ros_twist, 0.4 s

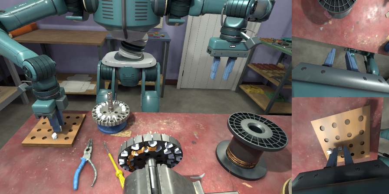R 422 -202 40, 0 0 -100, -100 -2 0, 20. L 332 340 206, -1 1 -100, 0 -100 -1, 33. Base. Camera 844 77 432, -85 3 -53, 0 100 4

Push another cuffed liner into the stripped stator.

right_twist: {linear: {x: 0.000, y: 0.001, z: -0.001}, angular: {x: -0.02, y: -0.01, z: 0.00}}
right_gripper: {position: 0.012}
left_twist: {linear: {x: 0.000, y: 0.000, z: 0.000}, angular: {x: 0.00, y: 0.00, z: 0.00}}
left_gripper: {position: 0.033}
cmd_vel: {linear: {x: 0.000, y: 0.000}, angular: {z: 0.000}}
